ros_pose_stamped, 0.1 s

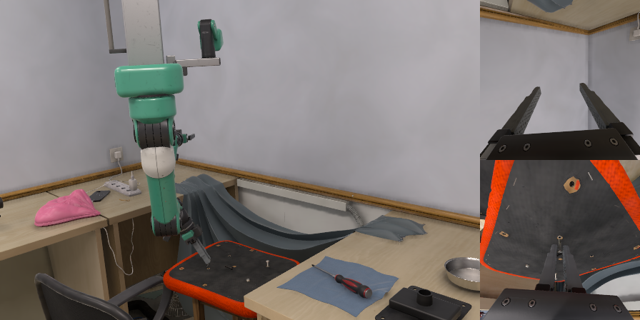R 158 87 675, 46 -8 -89, 26 96 5, 12. L 172 674 1050, 34 94 -7, -94 34 0, 80. Base. Camera -53 -1433 1399, 22 95 -22, 97 -24 -5
right_pose: {position: {x: 0.1578, y: 0.0870, z: 0.6751}, orientation: {x: 0.135, y: 0.962, z: -0.008, w: 0.238}}
right_gripper: {position: 0.0115}
left_pose: {position: {x: 0.1723, y: 0.6740, z: 1.0495}, orientation: {x: -0.421, y: 0.600, z: 0.390, w: 0.558}}
left_gripper: {position: 0.0800}
base: {forward: 0.0000, left: 0.0000, turn_left: 0.000}

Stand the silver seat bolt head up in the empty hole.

right_pose: {position: {x: 0.1584, y: 0.0860, z: 0.6691}, orientation: {x: 0.137, y: 0.963, z: 0.000, w: 0.232}}
right_gripper: {position: 0.0077}
left_pose: {position: {x: 0.1723, y: 0.6738, z: 1.0498}, orientation: {x: -0.421, y: 0.600, z: 0.390, w: 0.558}}
base: {forward: -0.0001, left: 0.0002, turn_left: 0.000}
